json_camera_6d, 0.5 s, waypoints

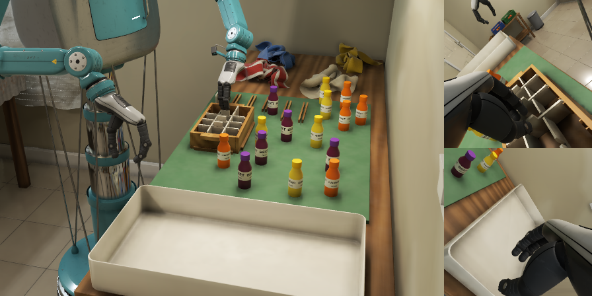R -213 14 1198, -8 97 22, 96 13 -26, 42, tips 15 18 124, 21 75 126, 4 75 126. L 11 -139 1706, -2 92 40, 25 -38 89, 11, tips 15 -34 125, 21 -60 126, 4 -60 126. Base. Camera 1560, 0 -89 -46
{"right": {"position": [-0.213, 0.014, 1.198], "rotation": [0.278, -0.192, 0.941, 0.957, 0.134, -0.256], "gripper": 0.042, "thumb": [0.015, 0.018, 0.124], "index": [0.021, 0.075, 0.126], "middle": [0.004, 0.075, 0.126]}, "left": {"position": [0.011, -0.139, 1.706], "rotation": [-0.969, -0.121, 0.216, 0.247, -0.384, 0.890], "gripper": 0.011, "thumb": [0.015, -0.034, 0.125], "index": [0.021, -0.060, 0.126], "middle": [0.004, -0.060, 0.126]}, "base": [0.000, 0.000, 0.000]}

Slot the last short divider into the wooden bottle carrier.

{"right": {"position": [-0.213, 0.013, 1.198], "rotation": [0.278, -0.192, 0.941, 0.957, 0.134, -0.256], "gripper": 0.042, "thumb": [0.015, 0.018, 0.124], "index": [0.021, 0.075, 0.126], "middle": [0.004, 0.076, 0.126]}, "left": {"position": [0.005, -0.194, 1.787], "rotation": [-0.937, 0.137, -0.321, -0.349, -0.389, 0.853], "gripper": 0.026, "thumb": [0.015, -0.026, 0.124], "index": [0.021, -0.068, 0.126], "middle": [0.004, -0.068, 0.126]}, "base": [0.000, 0.000, 0.000]}
